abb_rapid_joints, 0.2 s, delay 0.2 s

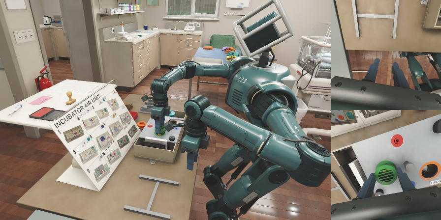R joints 93 -6 -90 65 93 -91 83, 470 102 106, -1 0 -100, -21 -98 0, 53. L joints 112 89 -99 122 -82 101 -166, 328 390 154, -1 -1 -100, -34 -94 1, 33. Torso joints 372. Base. Camera 377 952 630, 7 -89 -45, -100 -9 2
T_ROB_R: MoveAbsJ [92.7,-6.2,-90.5,65.0,93.1,-90.5,83.4], vmax, fine, tool0;
T_ROB_R: g_MoveTo 52.7;
T_ROB_L: MoveAbsJ [112.2,89.1,-99.1,122.1,-81.9,100.9,-165.8], vmax, fine, tool0;
T_ROB_L: g_MoveTo 33.4;
Set_torso [371.7];
Set_base [0.0,0.0,0.0];

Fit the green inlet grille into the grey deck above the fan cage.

T_ROB_R: MoveAbsJ [91.5,-5.8,-91.1,65.8,92.0,-89.1,83.8], vmax, fine, tool0;
T_ROB_R: g_MoveTo 42.9;
